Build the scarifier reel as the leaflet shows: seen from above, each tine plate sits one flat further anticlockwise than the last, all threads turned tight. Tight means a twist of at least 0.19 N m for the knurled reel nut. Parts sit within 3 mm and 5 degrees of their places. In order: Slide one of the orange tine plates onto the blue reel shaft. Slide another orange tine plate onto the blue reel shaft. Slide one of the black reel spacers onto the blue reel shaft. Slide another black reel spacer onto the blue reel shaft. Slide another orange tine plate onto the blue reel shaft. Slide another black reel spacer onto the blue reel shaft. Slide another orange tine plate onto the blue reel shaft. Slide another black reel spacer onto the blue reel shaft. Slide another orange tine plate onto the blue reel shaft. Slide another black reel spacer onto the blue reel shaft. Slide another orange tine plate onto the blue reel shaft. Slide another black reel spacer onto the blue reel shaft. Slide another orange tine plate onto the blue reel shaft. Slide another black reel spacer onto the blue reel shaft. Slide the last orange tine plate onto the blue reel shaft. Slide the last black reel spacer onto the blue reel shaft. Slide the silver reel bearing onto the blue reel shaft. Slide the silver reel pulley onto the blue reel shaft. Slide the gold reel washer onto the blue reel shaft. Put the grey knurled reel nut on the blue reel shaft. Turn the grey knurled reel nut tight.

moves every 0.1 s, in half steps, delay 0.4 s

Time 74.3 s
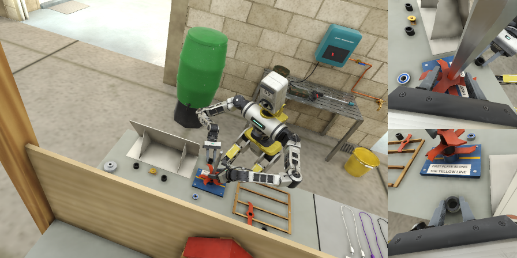C542 R586792498505568427400500493032e572781604 L582772460449568552572500570060e682738439

R497398473 L532446435500484500500
R498396466 L520470426501474497500
R498398463 L505496429502468499500e522486498
R498398463 L492514434500464500500e518492498
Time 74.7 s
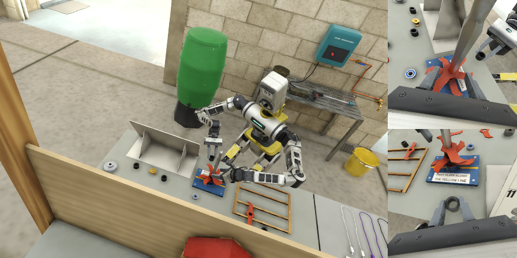C542 R586780496505568427400500493032e570777600 L587763454448568552571501570060e685736439

R495396463 L488522436500464500500e511506498
R495396463 L487524437500464500500e506508499
R498400463 L487528437500464500500e502504499
R498398463 L487524437498464501500
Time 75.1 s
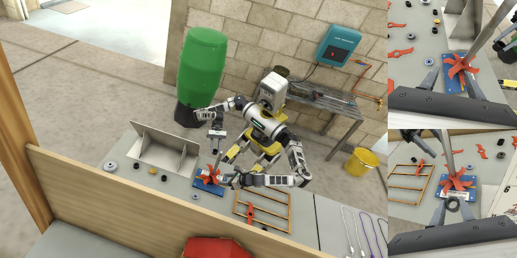C542 R585757489505568427400500493032e564766584 L590759439439568541555500583060e692731438

R497398462 L488522439498464501500
R496402455 L488522439500464500500
R495420439 L487524437500464500500
R495446425 L487526437500464500500
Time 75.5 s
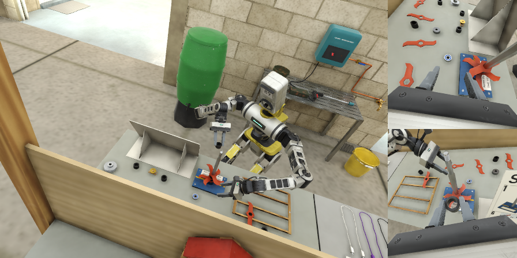C542 R584734481505568427400500493032e564750570 L587764425430568523531499595060e693732437

R497484428 L489526438500462500500
R501516445 L489524438499462498500
R500524469 L488522439499464498500
R500518488 L489524441498466501500
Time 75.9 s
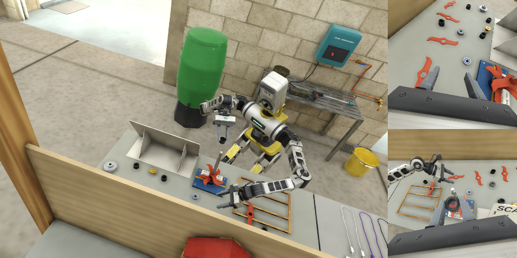C542 R583714469505568427400500493032e568732558 L584769411427568503503500600060e692733437

R499508498 L492536446498468501500
L494544457500474500500
L494542475500486500500
R500500500 L498532489500494500500
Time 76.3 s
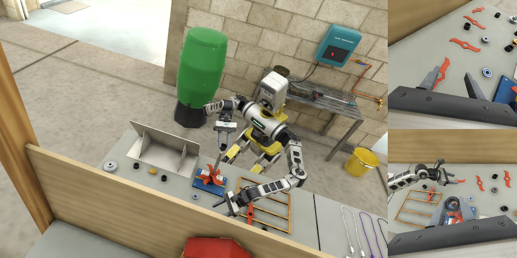C542 R583716459505568427400500493032e573728551 L582774397429568482475500597060e686733438

L501516497
hold
hold
L500500500
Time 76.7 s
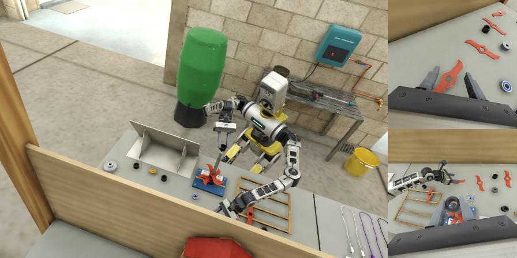C542 R583717459505568427400500494032e573729551 L580783390433568471461500592060e680736440

R500504500 L500504500
R500518496 L500520500
R500536493 L500536500
R500556496 L500540500
R500572500 L498534501
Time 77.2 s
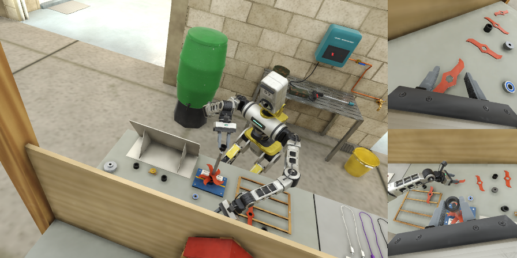C542 R583717459505568427400500494032e573729551 L580784389433568471460500592060e680737440

R500574500e493558511 L500520500
R500572500e496556512
R499582498e497556514
R499594498
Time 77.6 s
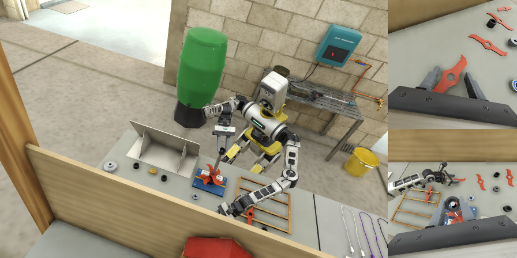C542 R584725458504568427400500494032e572734552 L580791389433568471460500592060e679740441

R500598500
R500596500
R500584500
R500566500
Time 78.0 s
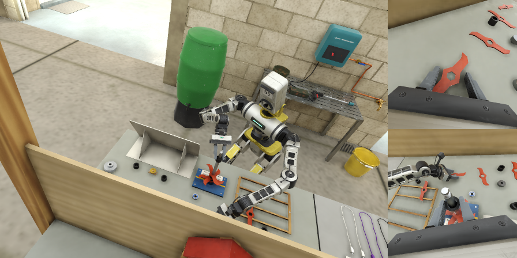C542 R583742458504568427400500494032e571747555 L580793389432568471460500592060e679741441

R500544500
R500528500
hold
hold
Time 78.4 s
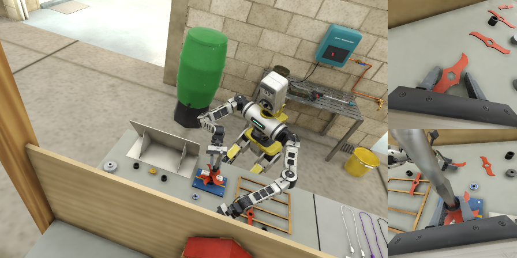C542 R583762458505568427400500494032e571760561 L580793389433568471460500592060e679741441

R499500498
hold
R500500500500500500528 L502504499500500500460
L502504499500500500460
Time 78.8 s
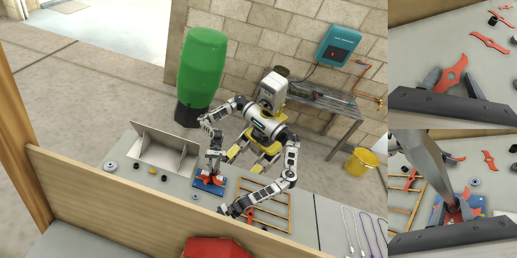C542 R584769458505568427400500493032e571763562 L580793389433568471460500592060e679741441

L501504502502500499460
L499504503501502497490
L498504501501502497490
L498504501502500499490
hold
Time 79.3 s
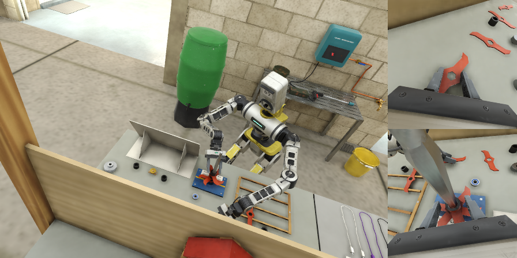C542 R584769458505568427400500493060e571763562 L581793389432567471460500592041e679741441

L500504500500500500500
hold
hold
hold
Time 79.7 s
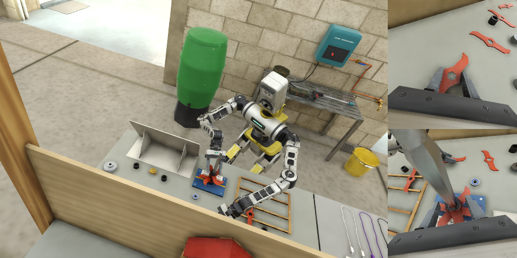C542 R584769458505568427400500493060e571763562 L580793389433568471461500592041e678741441

R499494517 L499484503
R498486542 L500460504
R494480573 L500426519500502500500
R492480592 L502410537500504500500e528442492
R493486594e480512574 L501406551500504500500e531436497
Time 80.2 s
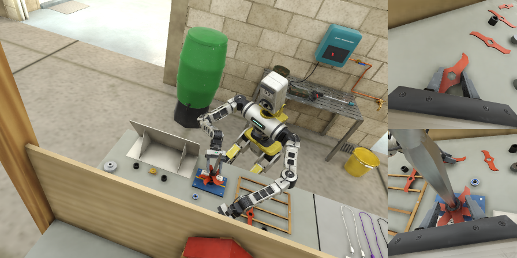C542 R584769458505568427400500493060e571763562 L580793389433568471461500592041e679741441

R495492586 L502412563500506500500
R495498564 L502416567500506500500
R496500543 L502414567500506500500
R498500520 L502416567502506499500
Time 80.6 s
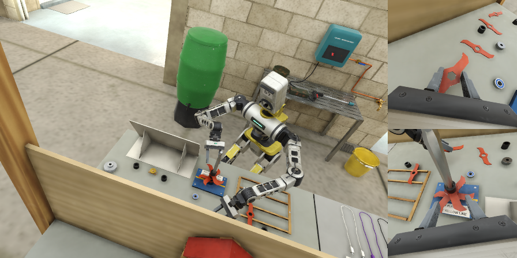C542 R582765475504568426400499494060e567764574 L581776395432568472462500593041e683733439

R500500507 L501416566502506499500
L499414567500506500500
L500414568500506500500
L502416567500506500500e505454516
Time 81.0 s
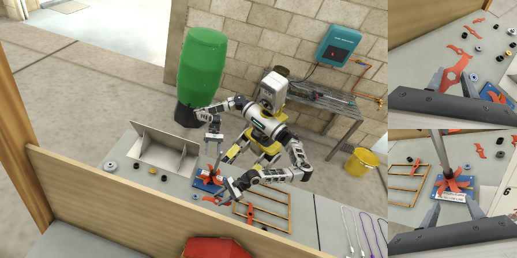C542 R581764487504568427400500494060e564766586 L581757410431568475466500594041e689721439

L502416567500506500500
L500414568500506500500
L501416570500506500500
L504428578500506500500
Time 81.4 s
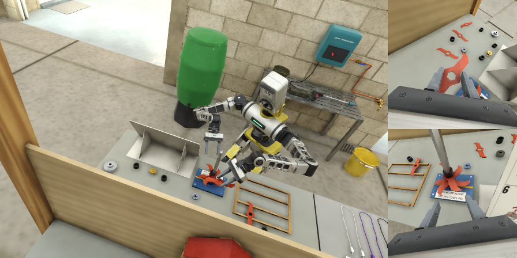C542 R581764488505568427400500494060e564766587 L582738425430568478470500595041e691713441

L505444587500506500500
L505472587
L506500577
L501518547
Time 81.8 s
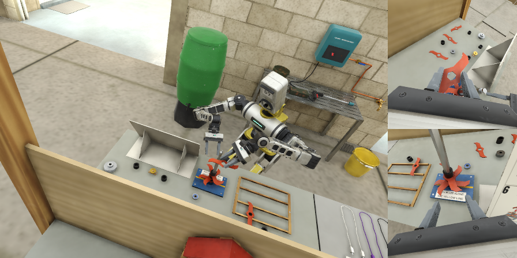C542 R581764488505568427400500493060e564766587 L582720440429568481474500597041e691703445

L495526518
L493520504
hold
hold
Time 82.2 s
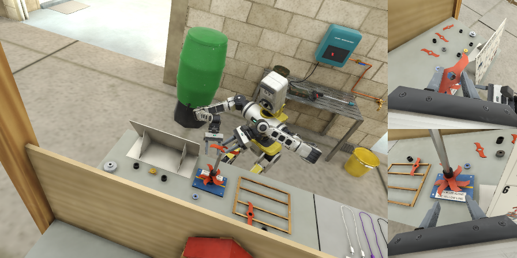C542 R581764488505568427400500493060e564766587 L584716458429568482476501597041e690697449

hold
L498518497e502500499
L495538496
L496554498
L500564500
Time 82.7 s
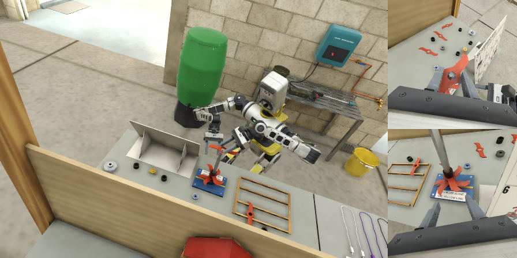C542 R581764488505568427400500493060e564766587 L583719459429568483476500597041e689698449

L501558502
L500550500
L500556500
L500568500e499518491
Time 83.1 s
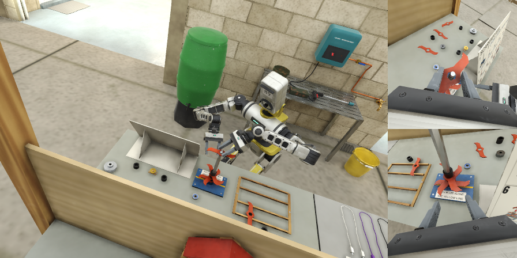C542 R581764488505568427400500493060e564766587 L582726458429568483476500597041e689699447

L500584500e496524490
L500590500e493532488
L502584499e493534488
L500568500e492528491
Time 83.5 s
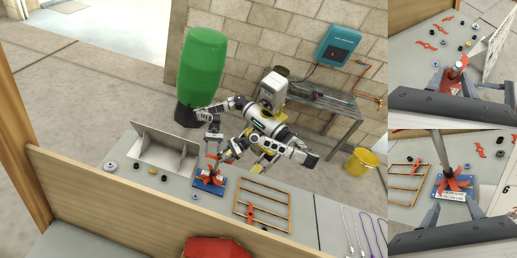C542 R581764488505568427400500493060e564766587 L582739459429568483476500597041e689704445

L501548502
L501528502
L500512500
L500504500
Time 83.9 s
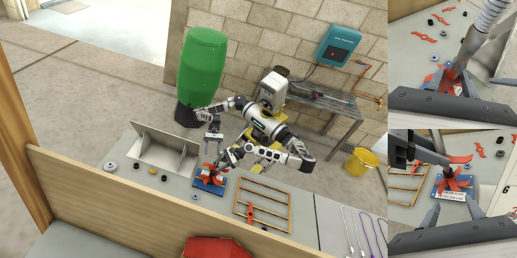C542 R581764488505568427400500494060e564766587 L582758458429568483476500597041e688710443

hold
hold
L500500500500500500519
hold
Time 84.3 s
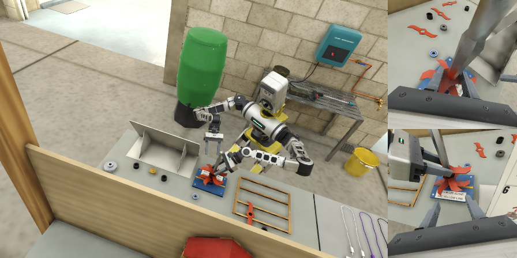C542 R581764488505568427400500494060e564766587 L582765459429568483476500597041e687714442

hold
hold
L500500500
hold
hold
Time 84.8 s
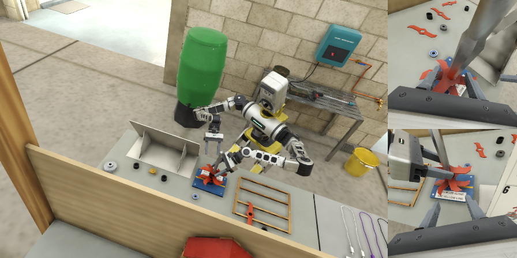C542 R581764488505568427400500493060e564766587 L582765459429568483476500597060e687714442

L511486503
L527470505
L545450507
L560440505
L572448488500504500500e584490499
L578470463500508500500e599508499
L573496443502508499500
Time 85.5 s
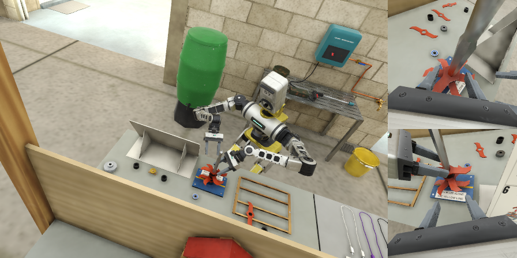C542 R581764488505568427400500493060e564766587 L586761459429568483476500597060e690713441

L564518429502510499500
L558528423500512500500
L558530423500510500500
L558530423499510498500
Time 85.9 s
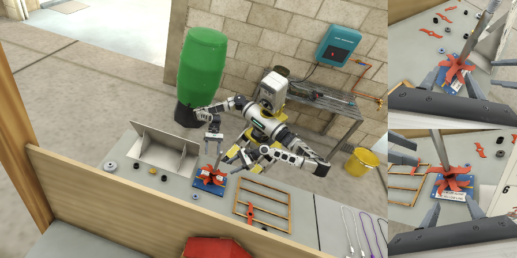C542 R582764488505568427400500493060e564766587 L602751454428568485480500598060e708711441

L560530422499512498500
L560530422500512500500
L558530423498510501500
L558530423497510499500
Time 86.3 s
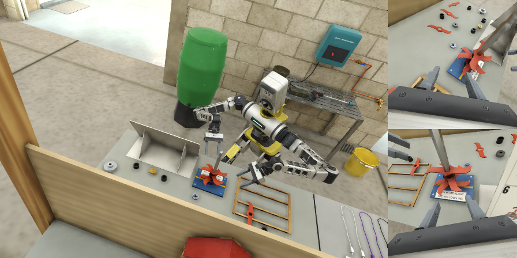C542 R581764488505568427400500493060e564766587 L615757437427568491488499599060e726722442

L558530423499512498500
L558530423500512500500
L558530423500512500500
L558530423497510499500
